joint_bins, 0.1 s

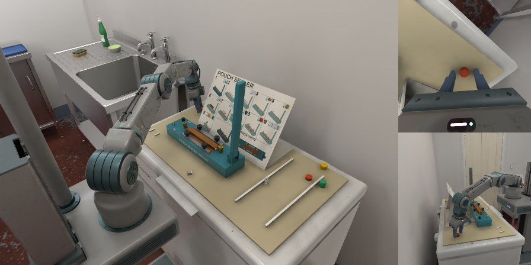R joints -40 75 -13 33 3 72 83, 665 401 30, 11 -12 -99, 74 67 0, 43. Torso joints 551. Base. Camera -73 -601 764, 48 66 -58, 78 -62 -6

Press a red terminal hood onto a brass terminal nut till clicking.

128 129 128 127 128 128 128 101 128 128 128 128
